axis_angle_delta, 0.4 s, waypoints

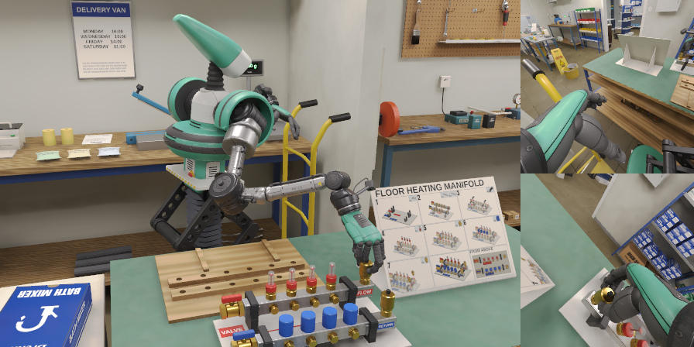R 41 -776 134, 0 0 -100, 3 -100 0, 23, tips 15 28 124, 25 65 125, 6 67 125, -9 40 59, -21 39 54. L 336 22 263, -39 -38 -84, -66 75 -3, 96, tips 15 12 123, 21 -106 124, 4 -106 125, -13 -107 122, -28 -104 102. Base. Camera -765 -1533 724, 51 80 -31, 84 -54 1

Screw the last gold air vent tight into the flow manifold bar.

right position: -0.1 -0.2 0.1; rotation: 0.00 0.00 -1.00 50.7; gripper: 0.8; thumb: 0.4 3.2 -1.3; index: -0.3 -1.6 -0.6; middle: -0.1 -1.6 -0.7; ring: 0.0 0.1 -0.2; little: 0.0 0.1 -0.2
left position: 0.0 0.0 0.0
base: 0.0 0.0 0.0
